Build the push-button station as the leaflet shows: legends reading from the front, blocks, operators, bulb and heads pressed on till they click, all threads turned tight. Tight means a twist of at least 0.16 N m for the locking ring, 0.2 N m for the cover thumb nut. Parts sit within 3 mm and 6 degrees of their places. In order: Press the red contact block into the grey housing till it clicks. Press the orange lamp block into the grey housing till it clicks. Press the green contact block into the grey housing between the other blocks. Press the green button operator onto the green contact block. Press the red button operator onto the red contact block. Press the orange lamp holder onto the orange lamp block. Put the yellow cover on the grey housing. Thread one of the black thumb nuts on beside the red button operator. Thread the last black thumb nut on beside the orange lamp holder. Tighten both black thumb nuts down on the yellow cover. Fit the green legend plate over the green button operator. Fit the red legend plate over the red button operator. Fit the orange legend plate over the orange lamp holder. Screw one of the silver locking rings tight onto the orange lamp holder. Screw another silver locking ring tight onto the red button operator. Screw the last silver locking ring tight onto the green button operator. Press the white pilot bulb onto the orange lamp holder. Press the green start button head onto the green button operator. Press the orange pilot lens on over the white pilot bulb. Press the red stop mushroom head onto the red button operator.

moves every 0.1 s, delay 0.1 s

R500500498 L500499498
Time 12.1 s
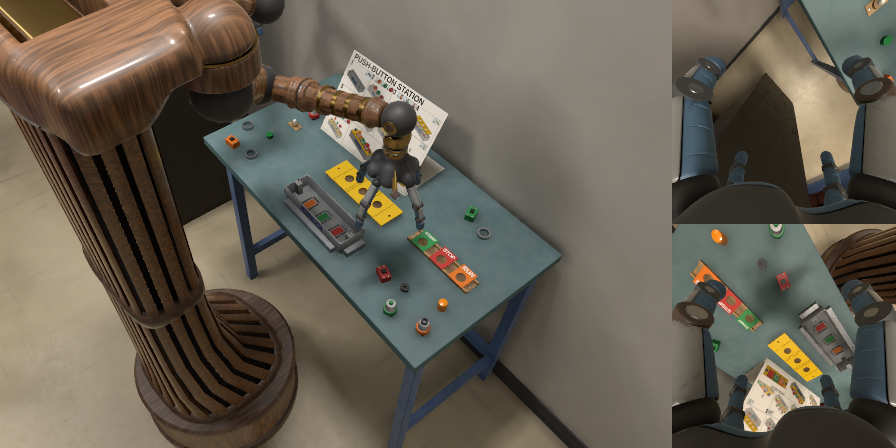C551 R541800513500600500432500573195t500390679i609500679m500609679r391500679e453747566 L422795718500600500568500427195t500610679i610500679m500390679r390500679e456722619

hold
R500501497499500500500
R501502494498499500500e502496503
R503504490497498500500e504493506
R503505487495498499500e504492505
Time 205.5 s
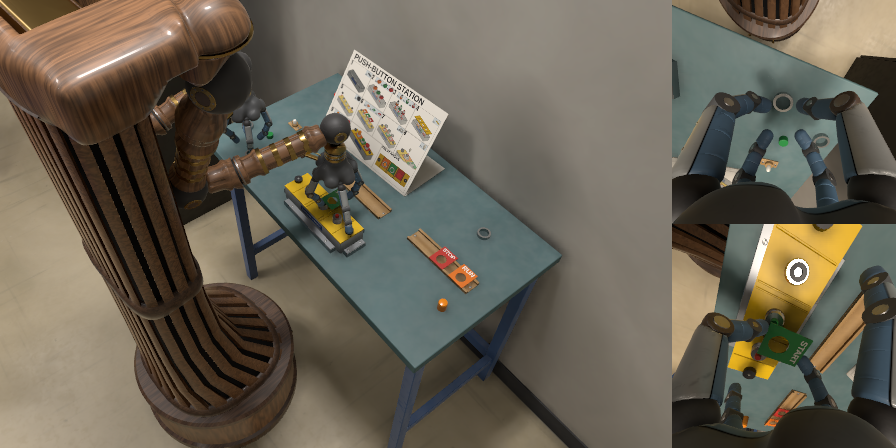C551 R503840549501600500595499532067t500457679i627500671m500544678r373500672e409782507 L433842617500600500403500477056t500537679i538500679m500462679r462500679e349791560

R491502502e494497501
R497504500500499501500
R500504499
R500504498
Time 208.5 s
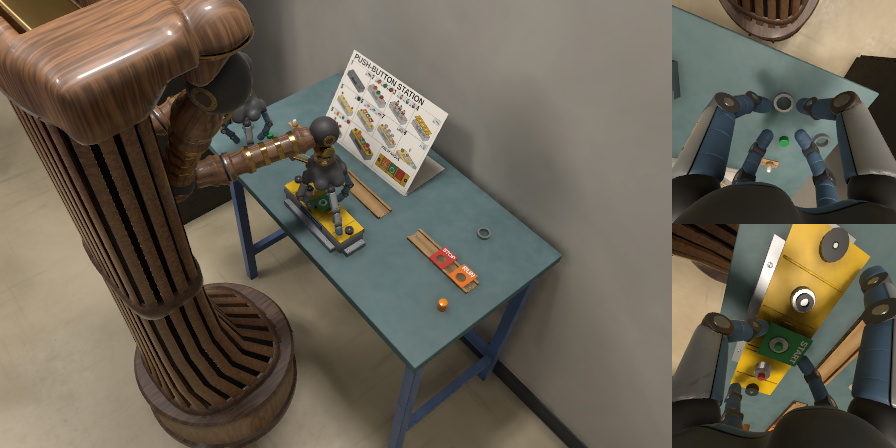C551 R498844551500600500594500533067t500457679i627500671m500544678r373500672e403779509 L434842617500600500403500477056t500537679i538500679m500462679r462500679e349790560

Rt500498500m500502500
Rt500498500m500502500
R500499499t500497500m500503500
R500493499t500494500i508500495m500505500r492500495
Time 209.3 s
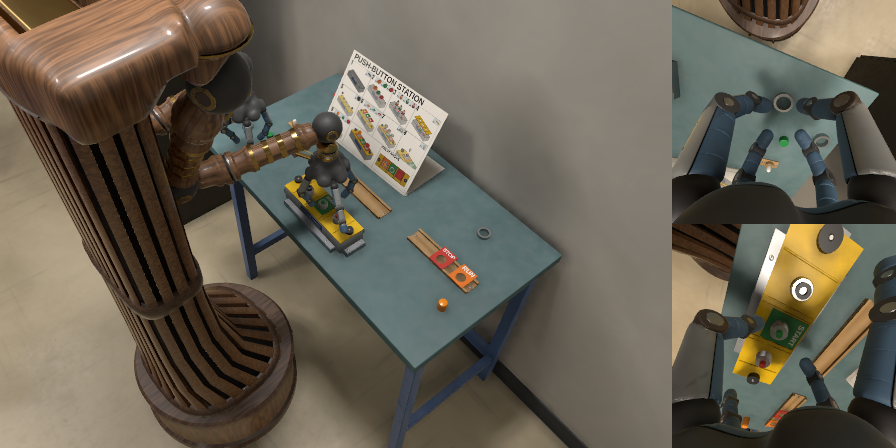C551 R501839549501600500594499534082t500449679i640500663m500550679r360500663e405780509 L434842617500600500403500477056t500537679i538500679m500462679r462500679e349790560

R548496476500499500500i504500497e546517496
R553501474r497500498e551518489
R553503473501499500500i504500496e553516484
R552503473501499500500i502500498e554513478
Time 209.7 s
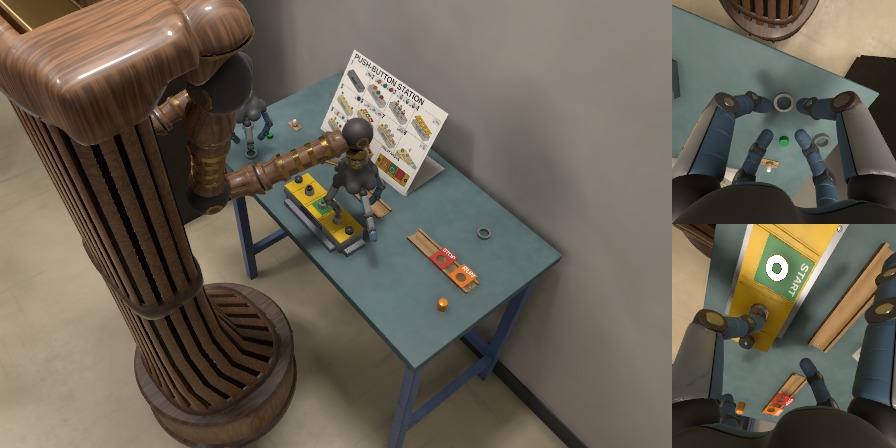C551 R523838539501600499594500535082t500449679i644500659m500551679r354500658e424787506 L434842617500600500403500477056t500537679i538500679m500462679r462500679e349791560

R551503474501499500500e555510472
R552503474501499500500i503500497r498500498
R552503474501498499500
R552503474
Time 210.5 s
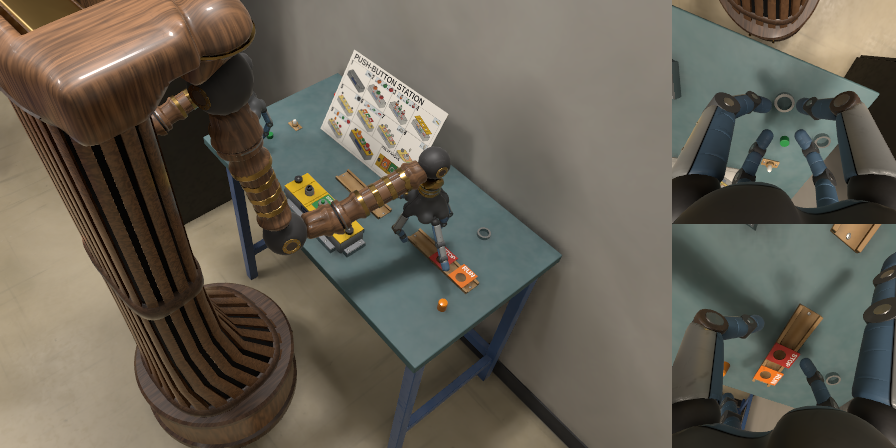C551 R570841517500600499592501538083t500449679i643500660m500551679r356500659e474789477 L434842617500600500403500477056t500537679i538500679m500462679r462500679e349790560

R537501482501499499500
R526500488
R516500493
R507499498501500499500
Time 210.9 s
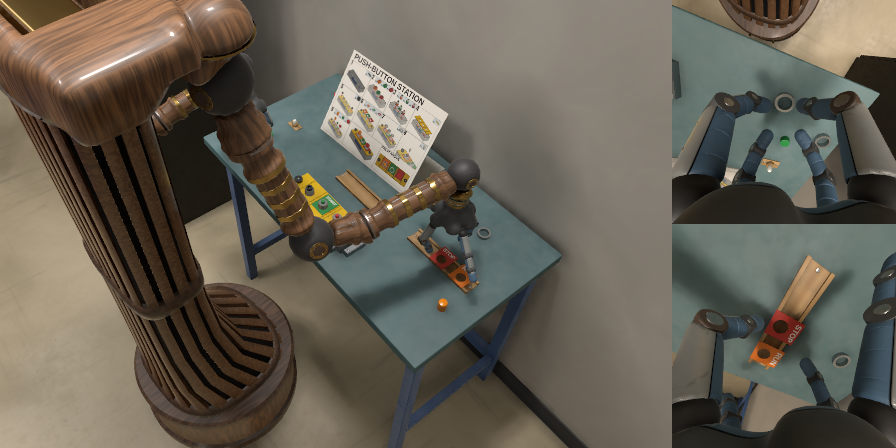C551 R586842509500600499592501539083t500449679i643500660m500551679r356500659e490783468 L434842617499600500403499477056t500537679i538500679m500462679r462500679e349790560

hold
hold
hold
hold
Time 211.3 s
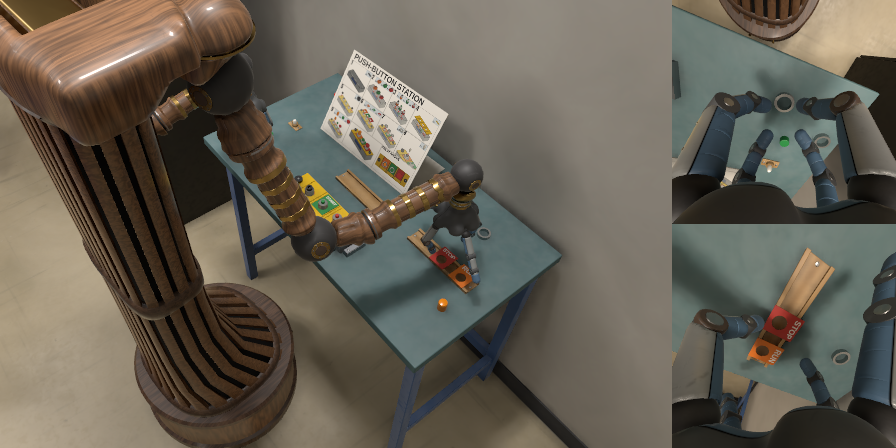C551 R587842509500600500592500539083t500449679i643500660m500551679r356500659e492783467 L434842617500600500403499477056t500537679i538500679m500462679r462500679e349790560

hold
hold
R498499501
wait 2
R498498500
hold
R498500500
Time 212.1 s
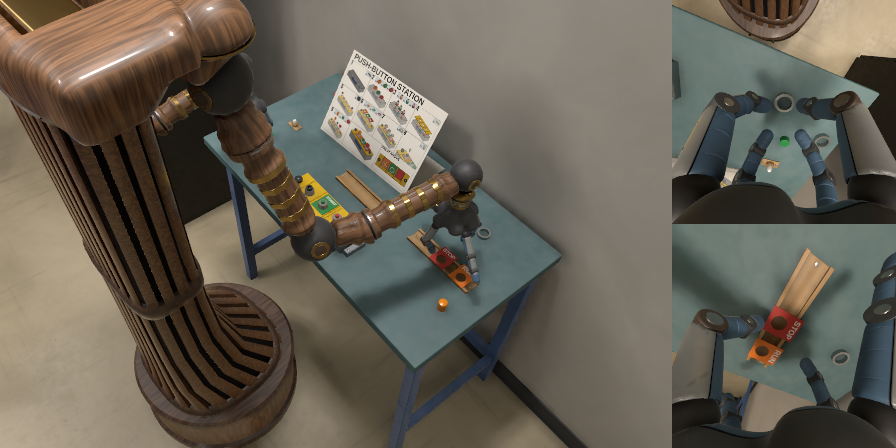C551 R587842509500600500592500539083t500449679i643500660m500551679r356500659e491783467 L434842617499600500403499477056t500537679i538500679m500462679r462500679e349790560

R497509500
R496518500
R496524500500499500500
R495525499
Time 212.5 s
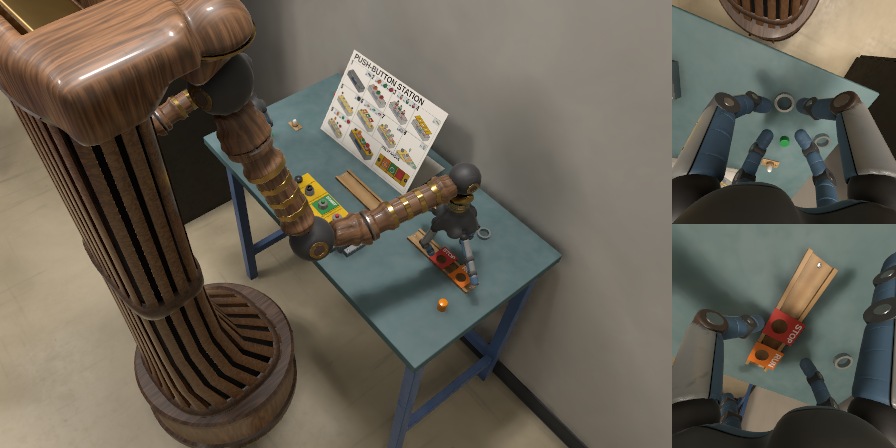C551 R586846509500600500592500539083t500449679i643500660m500551679r356500659e490783468 L434842617500600500403499477056t500537679i538500679m500462679r462500679e349790560

R496521499
R498516499
R498512500
R498509500
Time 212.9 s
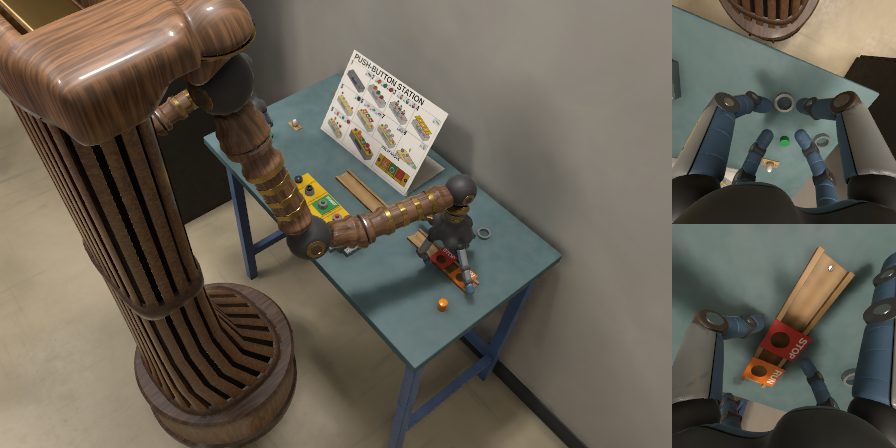C551 R585856509500600500592500540083t500449679i643500660m500551679r356500659e489784469 L434842617500600500403499477056t500537679i538500679m500462679r462500679e349790560

hold
R499500500
hold
hold
Rt500503500i503500497m500497500r498500498
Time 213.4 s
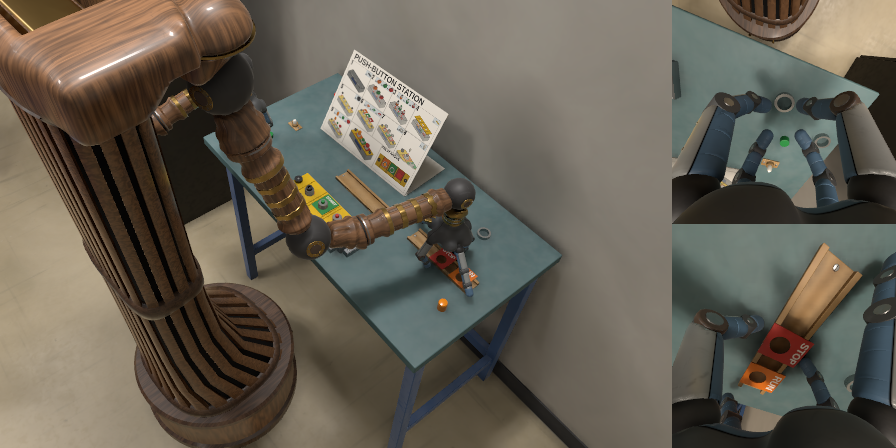C551 R585859509500600500592500540083t500449679i643500660m500551679r356500659e488784470 L434842617499600500403499477056t500537679i538500679m500462679r462500679e349790560

R499499500500501500500t500505500m500495500
Rt500505500
Rt500505500m500495500
R498498500t500505500m500495500
Rt500505500m500495500
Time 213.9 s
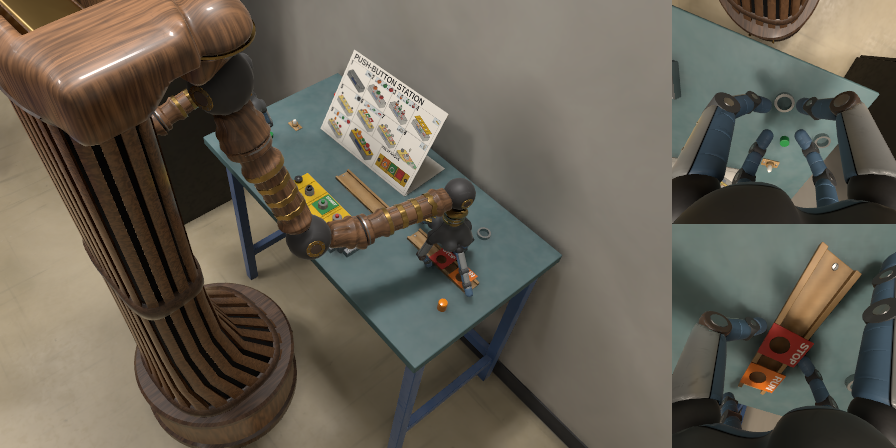C551 R585859509500600500592500539072t500454679i643500660m500546679r357500660e489784470 L434842617499600500403499477056t500537679i538500679m500462679r462500679e349790560

Rt500505500m500495500
R499498500500499500500t500501500m500499500
R499493500t500503499i501500499m500494498r499500499
R498486500t500503498i498500502m500493497r503500502e502499496
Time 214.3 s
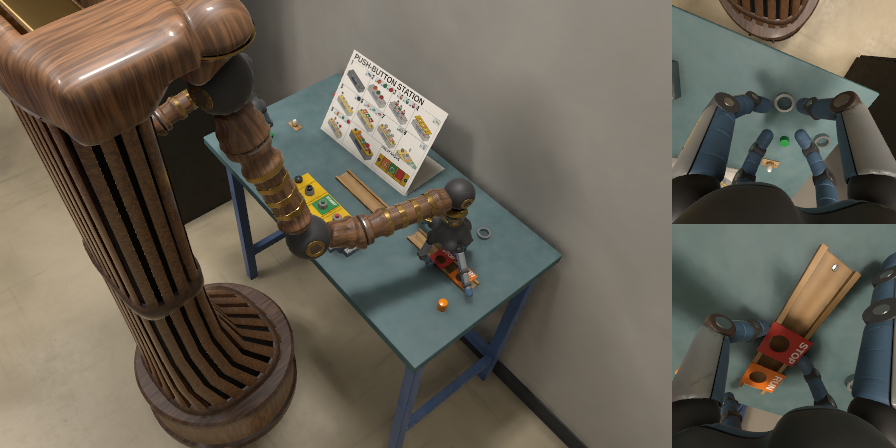C551 R585859509500600500592500540066t500458679i643500661m500544679r357500660e489784470 L434842617500600500403499477056t500537679i538500679m500462679r462500679e349790560

R498477500t500505498i496500503m500492497r505500504e502499495
R496469501t500505498i496500503m500493498r504500504e501499497
R483465506i496500503r501500501e490503502
R469466511500499500500
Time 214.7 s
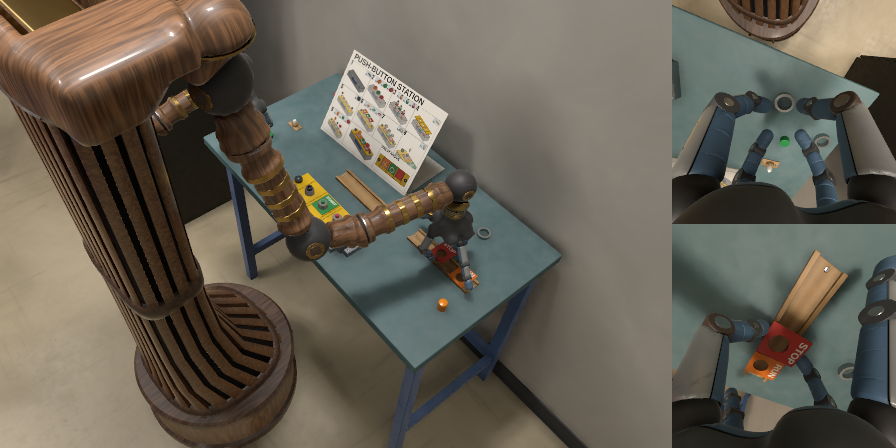C551 R584849509500600500592500540064t500458679i636500666m500542678r364500666e488784468 L434842617499600500403499477056t500537679i538500679m500462679r462500679e349791560

R456477516r501500501
R449489518
R449497519
R451500519499499501500
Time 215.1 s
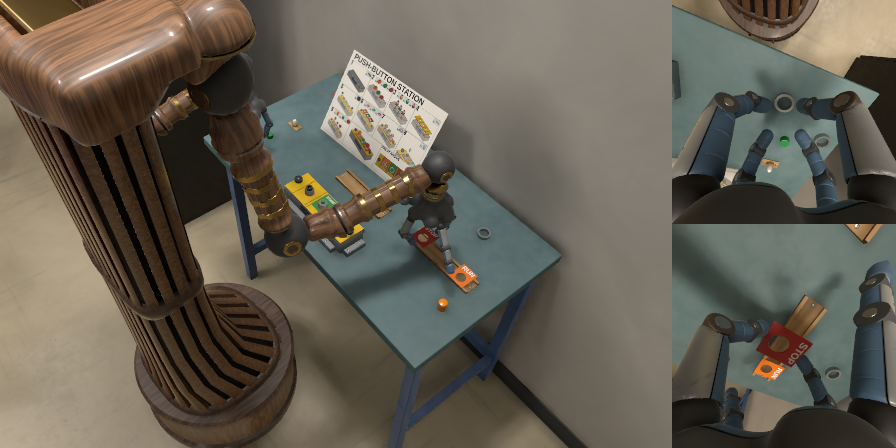C551 R567839515501600501591499541064t500459679i633500668m500542679r364500666e472790477 L434842617499600500403499477056t500537679i538500679m500462679r462500679e349790560

R450501519
R449501519
R448501518i502500498
R447501519499499500500
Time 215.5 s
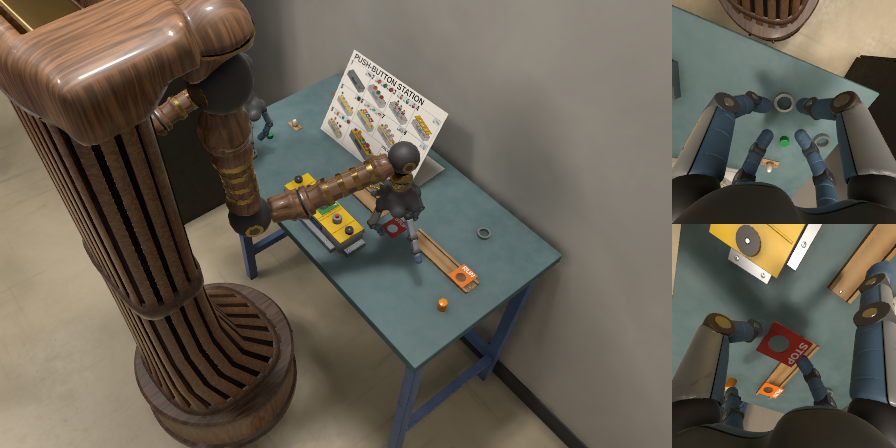C551 R546839523501600501591499542064t500459679i633500668m500542679r365500667e448792495 L434842617499600500403499477056t500537679i538500679m500462679r462500679e349790560

R446501519
R447501519499499501500e448485524
R452501517e455485518
R460501514e462486511
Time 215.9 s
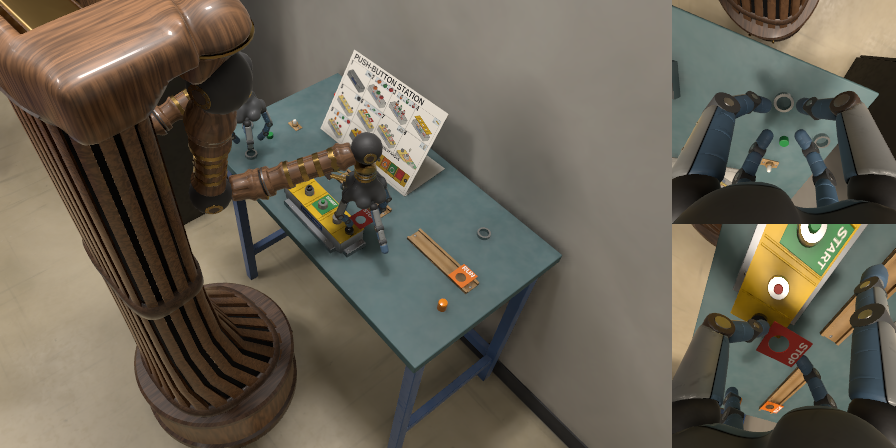C551 R523839531501600501590499543064t500459679i629500671m500542679r365500667e422786508 L434842617500600500403499477056t500537679i538500679m500462679r462500679e349790560

R470501510e473489506
R480500506e483493503
R489501503e492497501
R496503501e498499501
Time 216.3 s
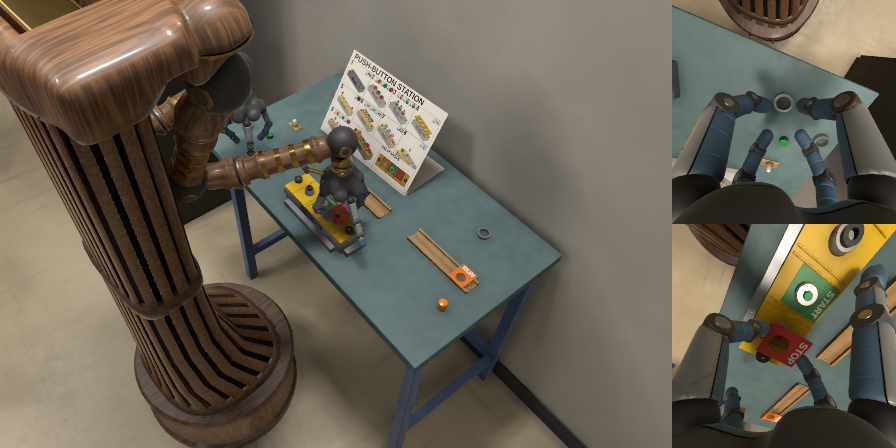C551 R509840536501600500590499543064t500459679i629500671m500542679r365500667e409781511 L434842617500600500403500477056t500537679i538500679m500462679r462500679e349791560

R500504499
R500504499
R500503499
hold
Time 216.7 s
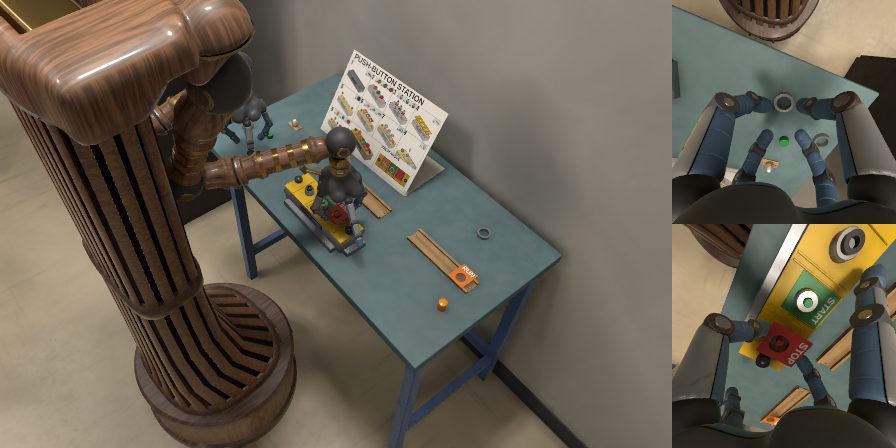C551 R509841537500600500590500543064t500459679i629500671m500542679r365500667e408781512 L434842617500600500403499477056t500537679i538500679m500462679r462500679e349791560

hold
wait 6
R500500498
hold
R500500498
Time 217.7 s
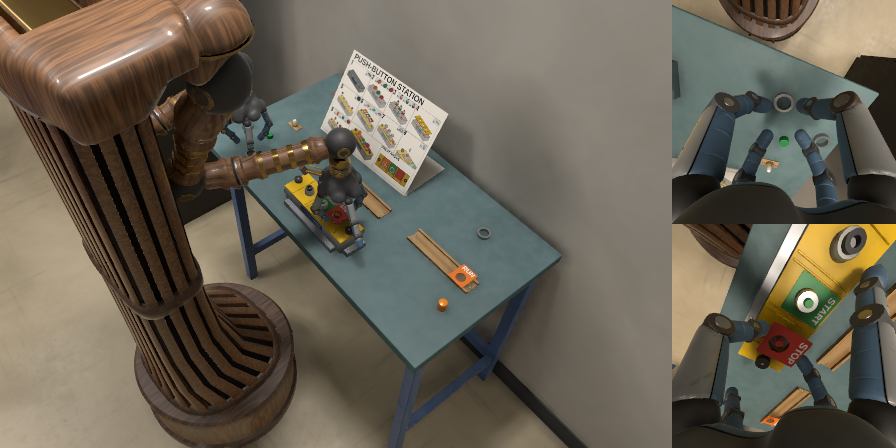C551 R509842537500600500590500543064t500459679i629500671m500542679r365500667e408781511 L434842617500600500403500477056t500537679i538500679m500462679r462500679e349791560

hold
hold
R499502499500499500500
R499505500
R499506500500499500500
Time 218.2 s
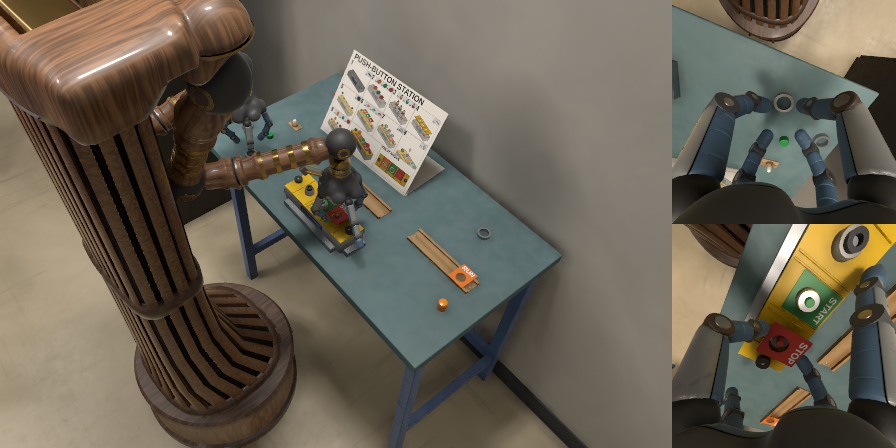C551 R509842536500600500590500543064t500459679i629500671m500542679r365500667e408781511 L434842617500600500403500477056t500537679i538500679m500462679r462500679e349791560

R499505499500498500500m502494499
R500503499
hold
Rm500493498
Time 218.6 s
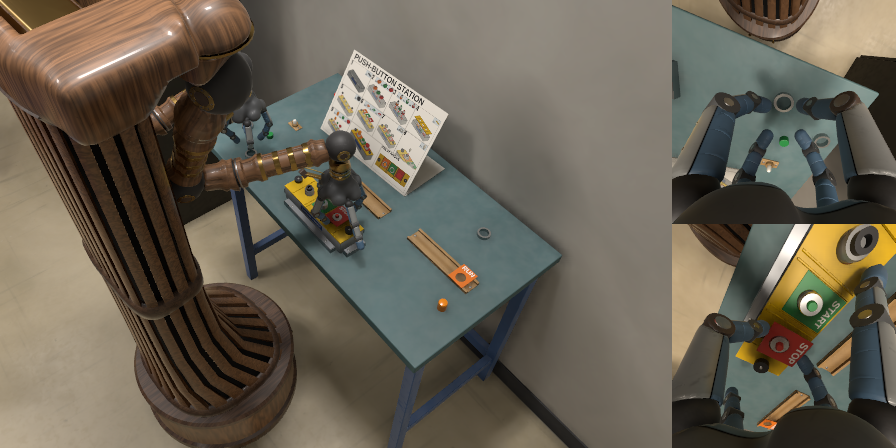C551 R509845537500600500589500545064t500459678i629500671m501543679r365500667e408781511 L434842617500600500403500477056t500537679i538500679m500462679r462500679e349791560

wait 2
R499499499500501500500t500502500i503500498m500496499
Rt500501500i501500500m501500500
Rt500499500m500501500
Rt500498500m500502500
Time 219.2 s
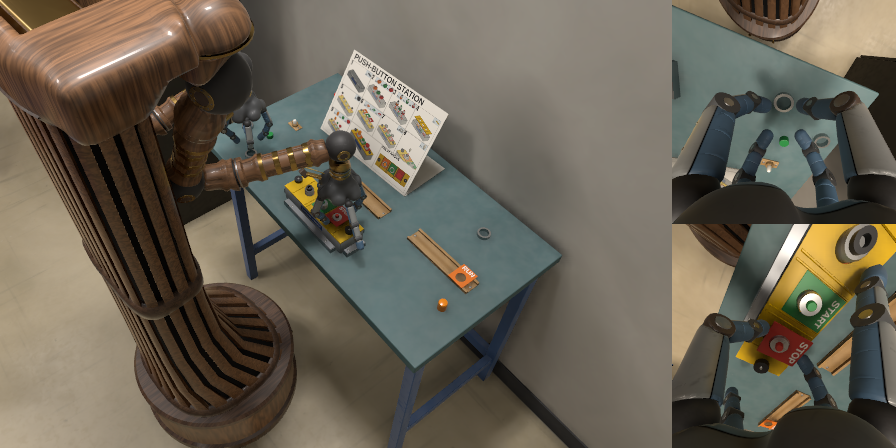C551 R508844537500600500590500544065t500458679i629500671m501543679r365500667e408781511 L434842617500600500403500477056t500537679i538500679m500462679r462500679e349791560

R500500499t500497500i499500500m500502500
R500499499t500497500i498500502m500503500
R500493499t500493500i507500496m500507500r496500496
R502487498i513500491r493500494
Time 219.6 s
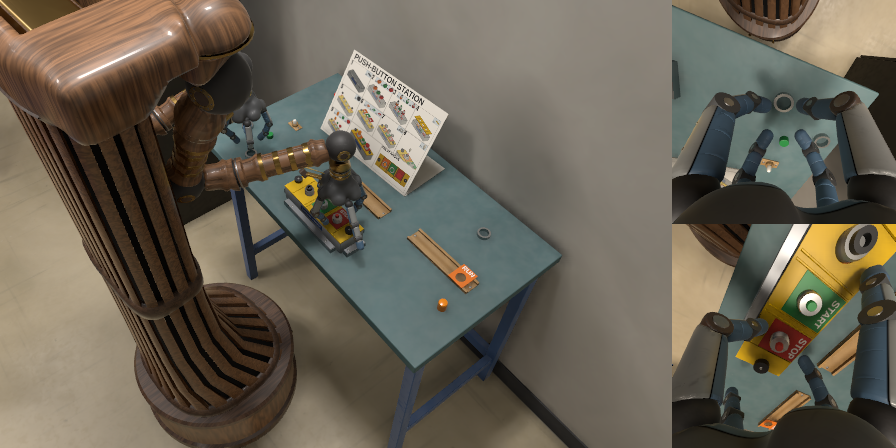C551 R509844537500600500590500544070t500455679i628500671m501546680r365500667e408781511 L434842617500600500403500477056t500537679i538500679m500462679r462500679e349791560

R511484493t500495500i513500490m499504499r492500493
R524483487i511500491r492500494e526510498
R538489480500501500500r495500496e541514494
R549497475i505500496r497500497e552517485
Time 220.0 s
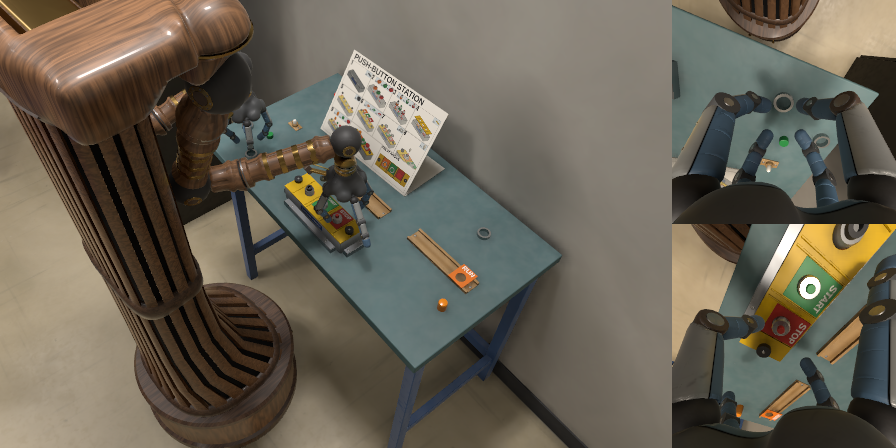C551 R514838534500600500590500545082t500449679i639500664m500551679r358500660e414783510 L434842617500600500403500477056t500537679i538500679m500462679r462500679e349791560

R554501473501502500500i505500496r499500499e557517478
R554503472501503500500i505500496e558514472
R553503472501502500500e558510465
R553503472501502500500
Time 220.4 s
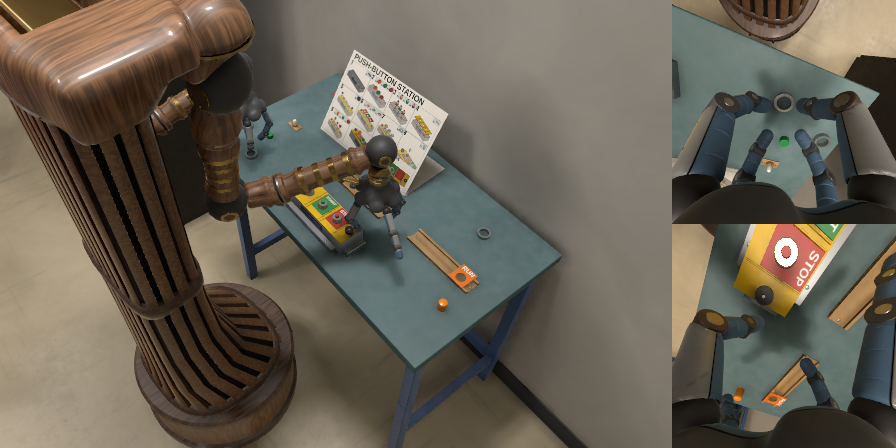C551 R537838523500600499591501542083t500449679i644500660m500551679r354500658e438791501 L434842617500600500403500477056t500537679i538500679m500462679r462500679e349791560

R552503473501503499500
R551503474
R551502475501502499500
R552502474501503499500
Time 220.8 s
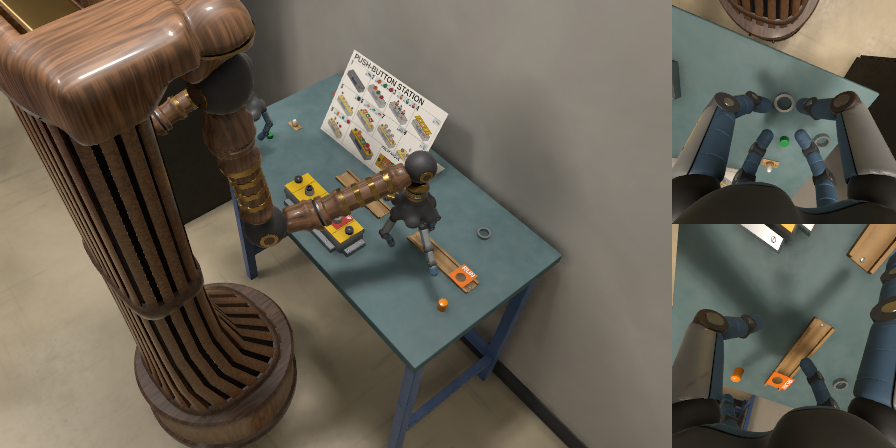C551 R561840512499600499592501539083t500449679i646500658m500551679r354500658e464791482 L434842617500600500403500477056t500537679i538500679m500462679r462500679e349790560

R553502474e552484465
R552502475501502499500
R547502477
R540501482
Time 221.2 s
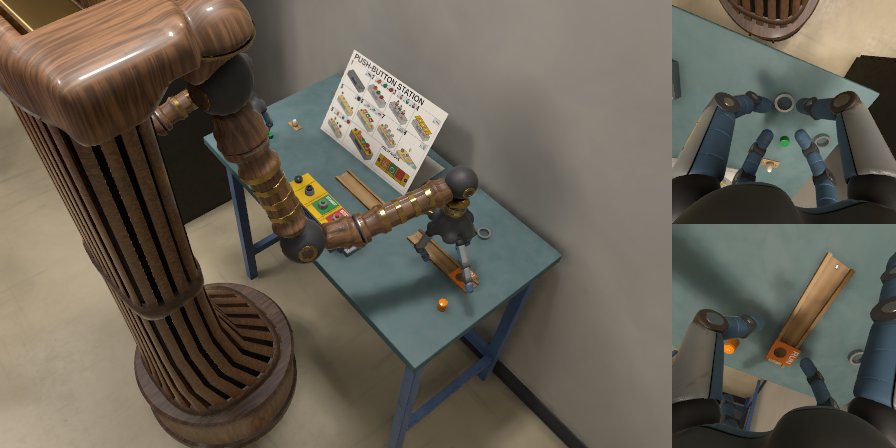C551 R585841500499600498594502535083t500449679i646500658m500551679r354500658e488784466 L434842617500600500403500477056t500537679i538500679m500462679r462500679e349791560

R529500487501501498500
R518499492
R508499497
R501499499501500499500
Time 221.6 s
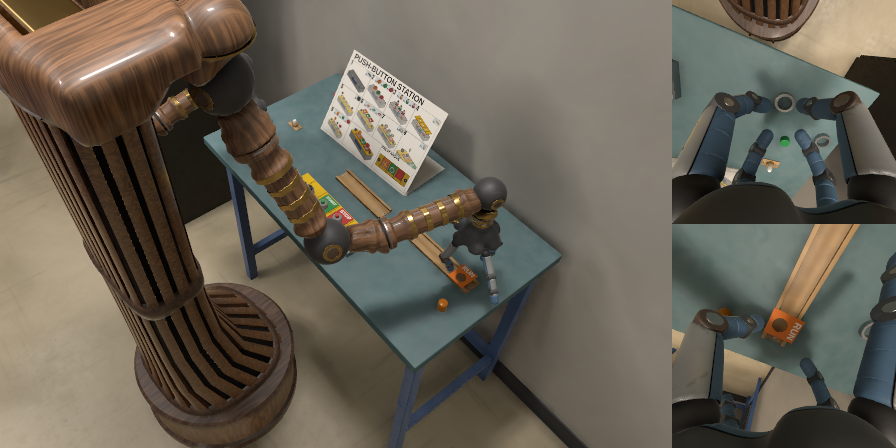C551 R599842494499600499594501534083t500449679i646500658m500551679r354500658e500778462 L434842617499600500403499477056t500537679i538500679m500462679r462500679e349791560

hold
hold
hold
hold
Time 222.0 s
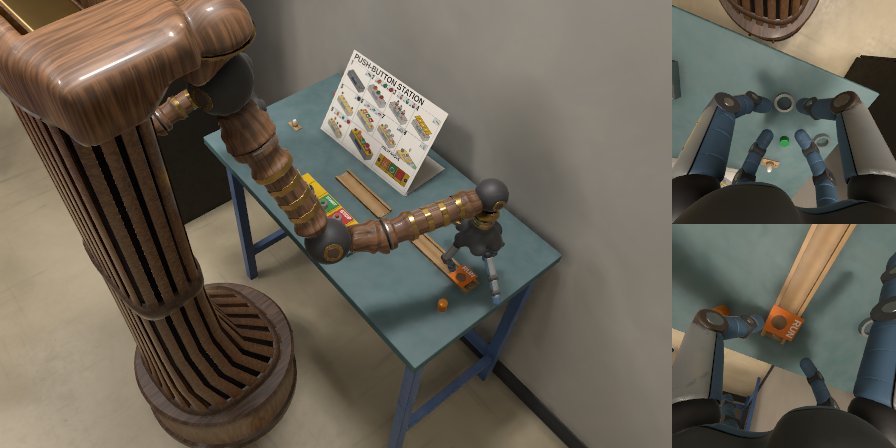C551 R600842493500600500594500534083t500449679i646500658m500551679r354500658e500778462 L434842617499600500403499477056t500537679i538500679m500462679r462500679e349791560

hold
R498498501
R497498501
hold
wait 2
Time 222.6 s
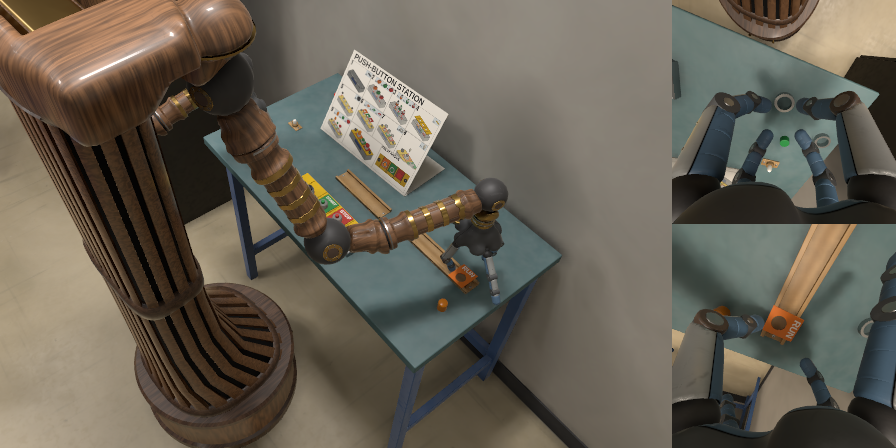C551 R599842494500600500594500534083t500449679i646500658m500551679r354500658e500778462 L434842617500600500403499477056t500537679i538500679m500462679r462500679e349791560

R497509500
R496519500
R495524500
R495525500e496502501
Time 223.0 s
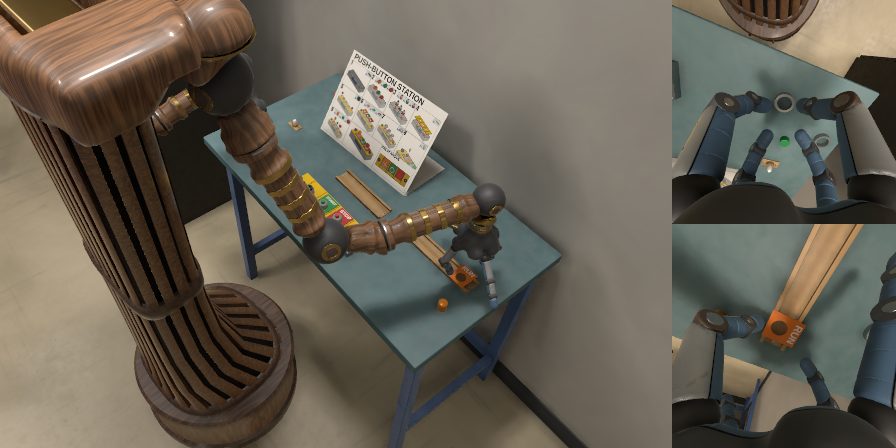C551 R599848494500600500594500534083t500449679i646500658m500551679r354500658e499779463 L434842617499600500403499477056t500537679i538500679m500462679r462500679e349791560

R495521500e497501500
R497516499
R498512500
R498508500
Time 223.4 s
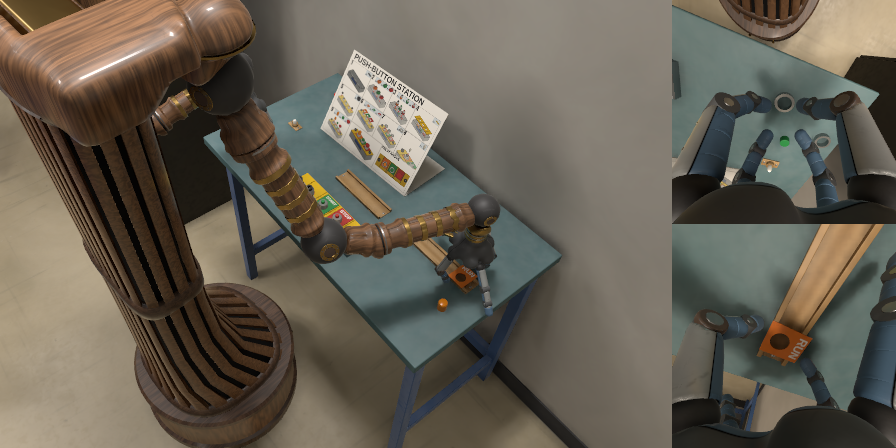C551 R597857493499600500594501534083t500449679i646500658m500551679r354500658e498779464 L434842617500600500403499477056t500537679i538500679m500462679r462500679e349790560

R499503500
hold
hold
hold
Re502498496
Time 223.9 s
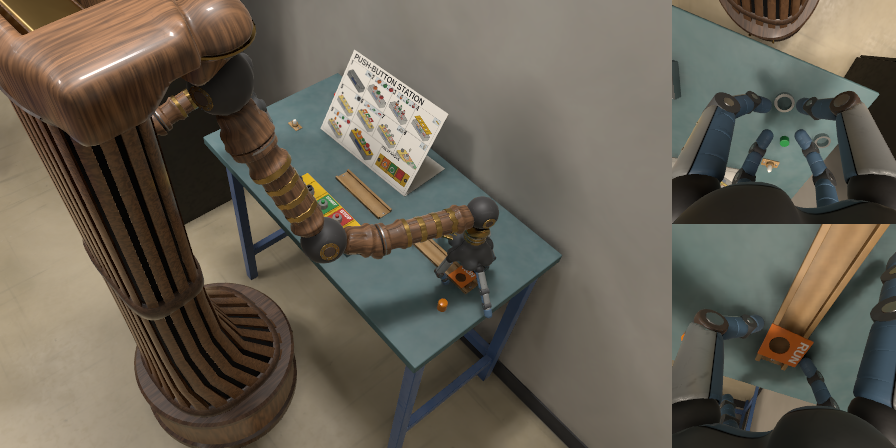C551 R597859493500600500594500534083t500449679i646500658m500551679r354500658e498779464 L434842617499600500403499477056t500537679i538500679m500462679r462500679e349790560

Re505495489
Re507493484
R498499500500501500500e508492483
Re509491483
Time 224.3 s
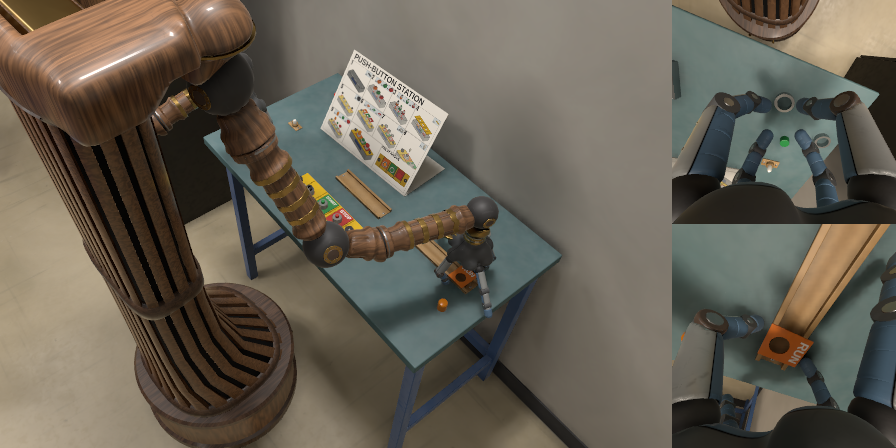C551 R597859494500600500594500534083t500449679i646500658m500551679r354500658e499778460 L434842617500600500403499477056t500537679i538500679m500462679r462500679e349791560

Re509489483
R499498500e511488482
Re512487482
Re512487482
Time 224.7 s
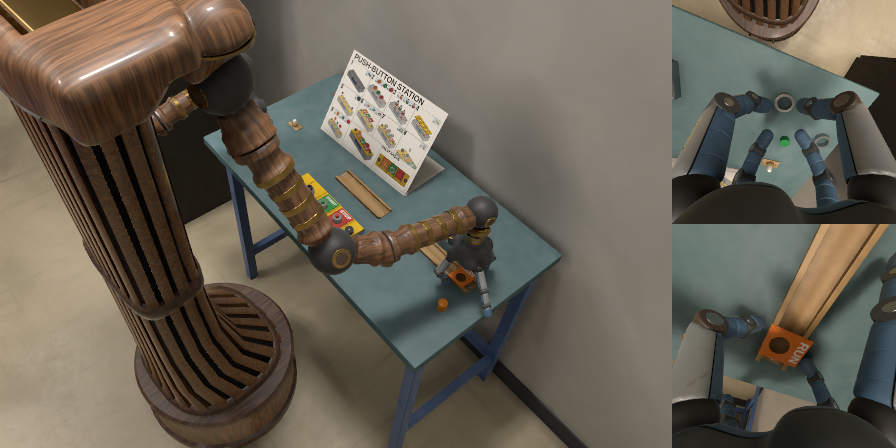C551 R597859494500600499594500533083t500449679i646500658m500551679r354500658e503774452 L434842617500600500403499477056t500537679i538500679m500462679r462500679e349790560

Re513485483
Re513484484
Re514483484
Re515482485
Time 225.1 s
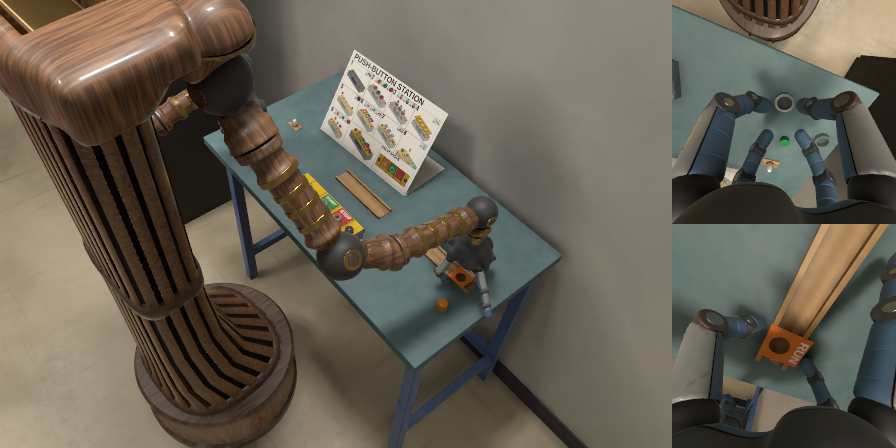C551 R597859493500600499594500533083t500449679i646500658m500551679r354500658e508768444 L434842617500600500403499477056t500537679i538500679m500462679r462500679e349790560

Re516481486
Re516480487
Re516480488
Re517479490
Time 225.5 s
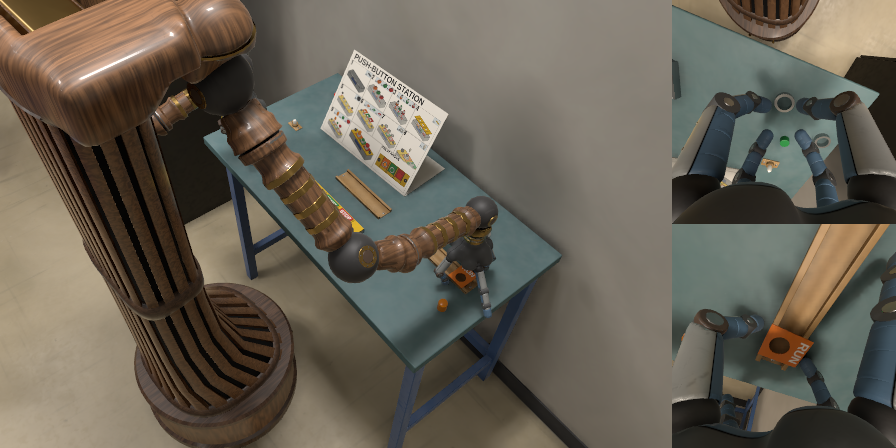C551 R597859494500600499594500533083t500449679i646500658m500551679r354500658e514760438 L434842617500600500403499477056t500537679i538500679m500462679r462500679e349790560

Re517478491
Re518478493
Re518477494
Re518477496
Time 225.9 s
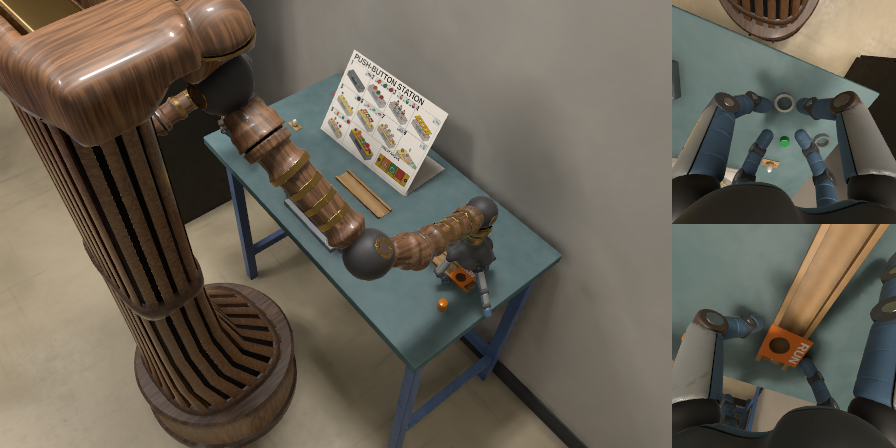C551 R597859494500600499594500533083t500449679i646500658m500551679r354500658e521750433 L434842617499600500403499477056t500537679i538500679m500462679r462500679e349791560

R499498499t500502500m500499500e517477498 L499500500
Rt500505500m500496500e512485500 L499508500
R499498500500501500500t500505500 L499518501
Rt500505500m500496500 L498524501
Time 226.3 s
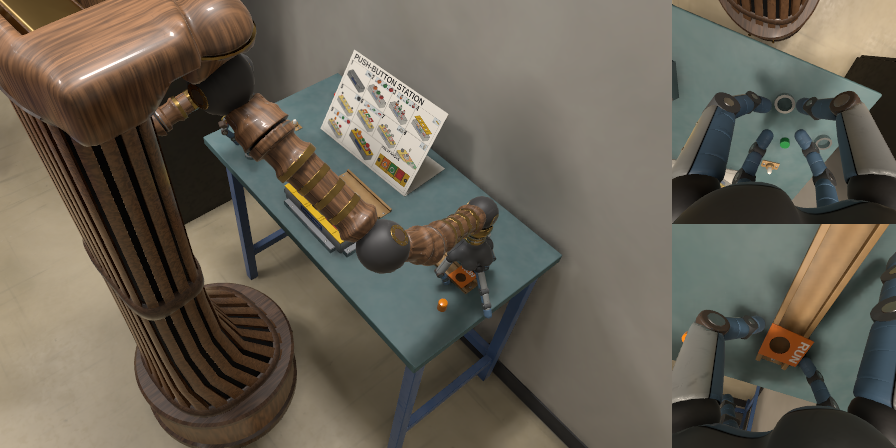C551 R597859493500600500594500533077t500452679i646500658m500549679r354500658e528741431 L434845617499600500403499477056t500537679i538500679m500462679r462500679e349790560

R499498500500499500500t500505500m500496500 L498526502
Rt500505500m500496500 L498524501501500499500
R498499500500501500500t500505500m500496500 L499519500
R498499500500501500500t500501500m500500501 L499513500
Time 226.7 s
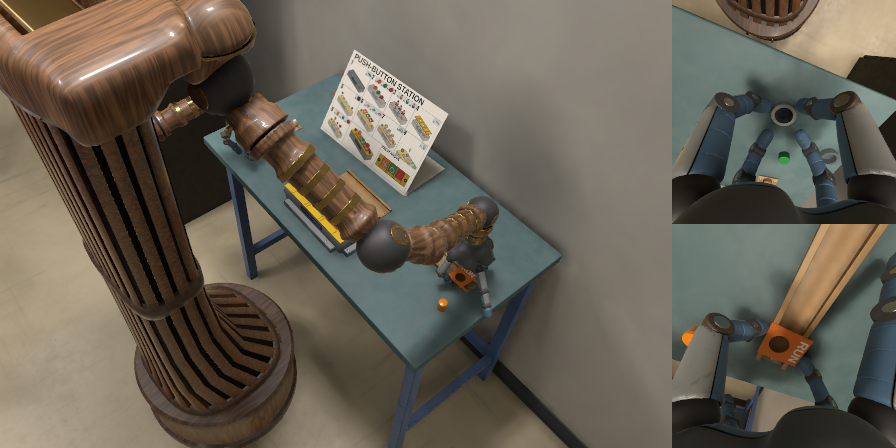C551 R597859493500600499594500533068t500458679i646500658m500545679r354500658e528741432 L434856617499600500403499477056t500537679i538500679m500462679r462500679e348790560

R499499500500499500500t500503499i498500502m500495499r502500502 L499510500
R499493500t500504498i494500505m500493498r508500506 L499506500
R499485500t500505498i493500506m500492497
R497474500i493500506m500493498r508500506
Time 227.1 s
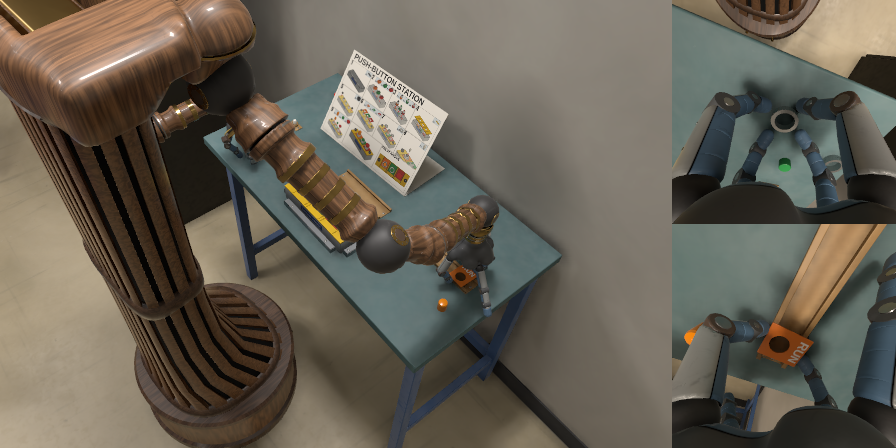C551 R597857493500600499594500533066t500459679i642500661m500544679r359500662e528741431 L434859617500600500403500477055t500537679i537500679m500463679r462500679e347790559

R494463503i493500506r508500505e502483485 Lt500501500
R481461512500499500500r507500505e501483484
R466467522i498500502r506500504e497489486
R455478530r504500503e495499493
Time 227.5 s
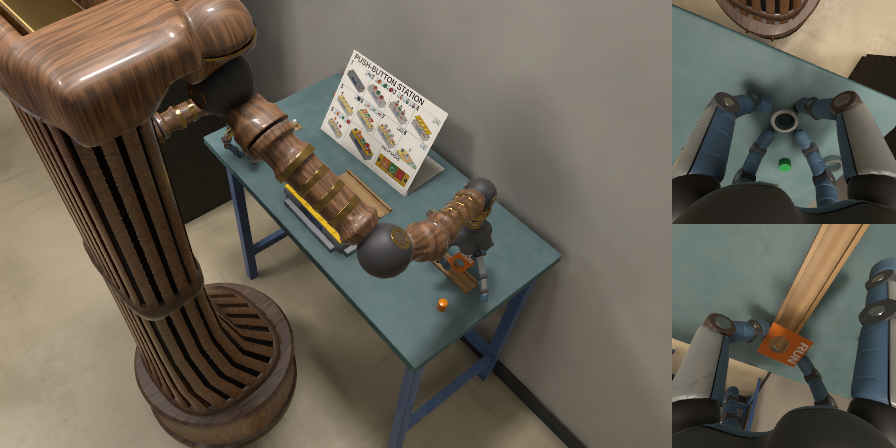C551 R592842497501600500594499534065t500459679i635500667m500544679r368500668e528735424 L434859617500600500403500477055t500538678i537500678m500463679r462500679e347790559

R449489533r505500503e494506498 Lt500501501i501499501
R447496534500499501500e495510503 Lm501499500
R448497534e496512506 L498501500
R449497534e497513508
